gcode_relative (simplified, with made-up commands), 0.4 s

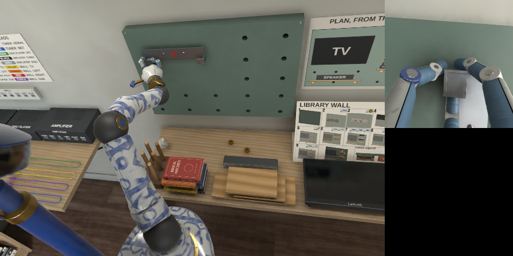R 749 250 517, 87 50 1, 22 -38 90, 10, tips 0 -11 148, 15 9 149, -1 9 140. Base. Camera -204 -298 1186, 63 28 -73, 22 -96 -18

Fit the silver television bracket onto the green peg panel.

G91 G1 X6.3 Y-0.9 Z0.2 A0.0 B0.0 C0.0 S0.0
M100 (thumb) 0.0 -2.1 -3.0
